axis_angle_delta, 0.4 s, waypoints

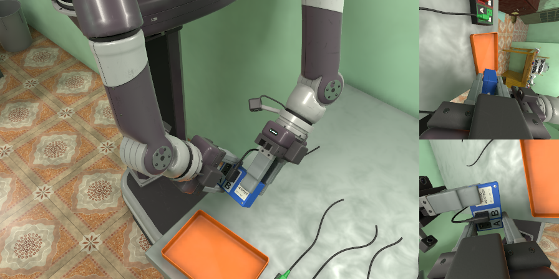R 418 -114 915, 6 67 -74, 12 -74 -66, 55. L 478 -94 928, 14 -74 -66, -6 -67 74, 29. Camera 741 -391 1519, -52 38 -76, 59 81 0

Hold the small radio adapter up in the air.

right position: 0.0 0.1 0.0; rotation: 0.87 0.16 -0.46 0.2; gripper: 6.8
left position: 0.0 0.0 0.1; rotation: -0.12 -0.26 -0.96 0.6; gripper: 1.9
